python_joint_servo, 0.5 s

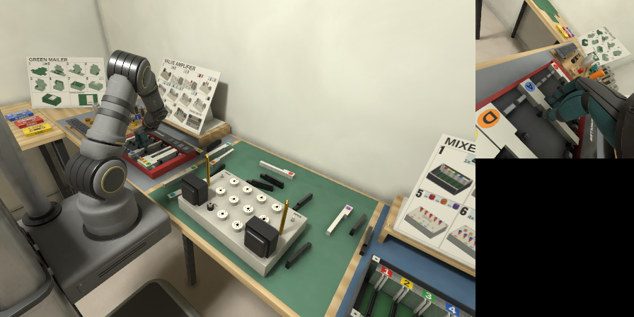R joints -16 34 23 106 40 32 -95, 357 333 51, -3 -1 -100, -11 99 -1, 15, tips 13 27 106, 18 54 107, 3 53 107. Torso joints 542. Base. Camera -87 -539 610, 65 51 -56, 64 -77 5
arm.servo_j([-0.277, 0.591, 0.399, 1.853, 0.707, 0.561, -1.658])
arm.gripper.move(0.015)
arm.move_thumb(0.013, 0.027, 0.106)
arm.move_index(0.018, 0.054, 0.107)
arm.move_middle(0.003, 0.053, 0.107)
torso.move(0.542)
base.move(0.000, 0.000, 0.000)

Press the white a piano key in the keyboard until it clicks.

arm.gripper.move(0.021)
arm.move_thumb(0.012, 0.022, 0.105)
arm.move_index(0.018, 0.055, 0.106)
arm.move_middle(0.003, 0.057, 0.106)
